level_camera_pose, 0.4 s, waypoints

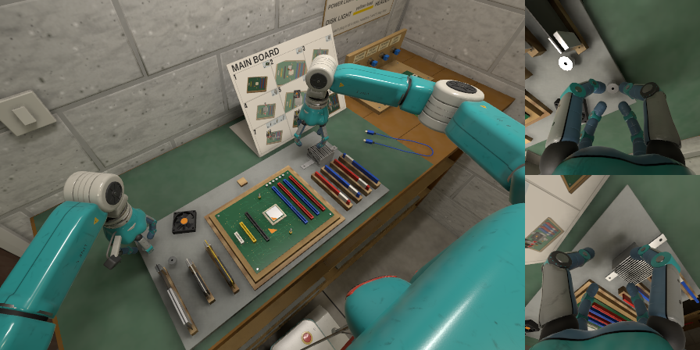R 137 574 592, -1 100 -1, 60 0 -80, 68, tips 0 -41 123, 40 0 123, 0 40 123, -40 0 123. L -298 590 259, 0 100 -1, -62 0 -79, 30, tips 0 21 123, 22 0 123, 0 -22 123, -22 0 123. Base. Camera 1521, -1 79 61, 100 2 0
R534643398499600499560500420068t500500500i500500500m500500500r500500500 L425648315500600499438500421030t500500500i500500500m500500500r500500500 B500500500

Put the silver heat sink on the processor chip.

R544643392500600500551500414068
